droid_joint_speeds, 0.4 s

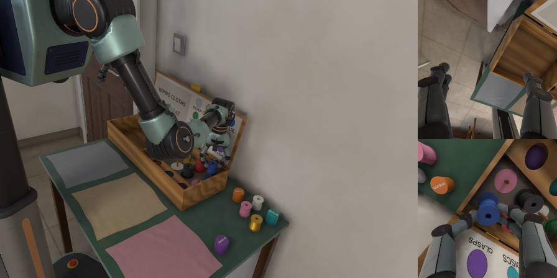R joints 3 28 89 28 -92 -109, 434 -406 118, 0 0 -100, -32 95 0, 31, tips 0 -24 145, 12 24 146, -12 24 146. L joints 30 -7 84 -7 -114 91, 559 188 258, 0 0 -100, 0 -100 0, 126, tips 0 75 145, 12 -74 147, -12 -74 147. Torso joints 880. Base. Camera -405 -691 736, 81 31 -50, 42 -90 13

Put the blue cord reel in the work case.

[0.01, -0.05, -0.09, -0.05, 0.08, -0.04, 0.87, 0.000, 0.000, 0.000, 0.000, 0.000, 0.000, 0.000, 0.000, 0.000, 0.00, 0.00, 0.00, 0.00, 0.00, 0.00, 0.00, 0.000, 0.000, 0.000, 0.000, 0.000, 0.000, 0.000, 0.000, 0.000, 0.000, 0.000, 0.000, 0.000]
